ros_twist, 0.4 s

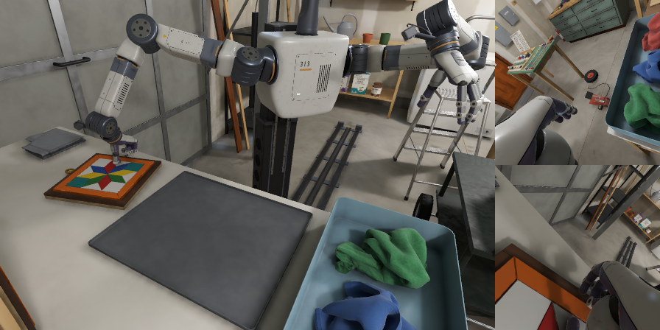R -96 -660 24, -2 -4 -100, -84 54 -1, 22, tips 17 20 107, 17 71 108, 7 43 71, -10 41 61, -22 40 56. L 525 113 359, 0 0 -100, -100 0 0, 96, tips 15 12 123, 21 -106 124, 4 -106 125, -13 -107 122, -28 -104 102. Base. Camera 986 -602 608, -79 34 -52, 38 93 3

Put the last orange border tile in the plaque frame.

right_twist: {linear: {x: 0.001, y: 0.007, z: 0.067}, angular: {x: 0.09, y: -0.07, z: 0.00}}
right_gripper: {position: 0.020}
right_thumb: {thumb_x: 0.000, thumb_y: 0.006, thumb_z: -0.002}
right_index: {index_x: 0.000, index_y: 0.000, index_z: 0.000}
right_middle: {middle_x: 0.000, middle_y: 0.000, middle_z: 0.003}
right_ring: {ring_x: 0.000, ring_y: 0.000, ring_z: 0.008}
right_little: {little_x: -0.001, little_y: 0.000, little_z: 0.002}
left_twist: {linear: {x: 0.000, y: 0.000, z: 0.000}, angular: {x: 0.00, y: 0.00, z: 0.00}}
left_gripper: {position: 0.096}
left_thumb: {thumb_x: 0.000, thumb_y: 0.000, thumb_z: 0.000}
left_index: {index_x: 0.000, index_y: 0.000, index_z: 0.000}
left_middle: {middle_x: 0.000, middle_y: 0.000, middle_z: 0.000}
left_ring: {ring_x: 0.000, ring_y: 0.000, ring_z: 0.000}
left_little: {little_x: 0.000, little_y: 0.000, little_z: 0.000}
cmd_vel: {linear: {x: 0.000, y: 0.000}, angular: {z: 0.000}}
